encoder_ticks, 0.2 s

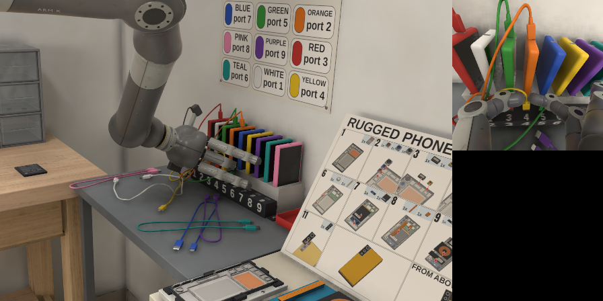R joints 42 87 44 100 33 -82 61, 763 -137 73, 81 -40 -43, -41 -91 7, 10, tips 0 -18 158, 30 120 161, 0 15 160, -30 118 162. Torso joints 919. Base. Camera -262 -810 473, 80 53 -29, 56 -83 4
2530,3038,2551,3189,2420,1120,2738,10,0,-18,158,30,120,161,0,15,160,-30,118,162,919,0,0,2048

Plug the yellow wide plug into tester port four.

2530,3037,2548,3184,2412,1133,2735,0,0,-7,152,30,114,165,0,-4,149,-30,113,166,919,0,0,2048
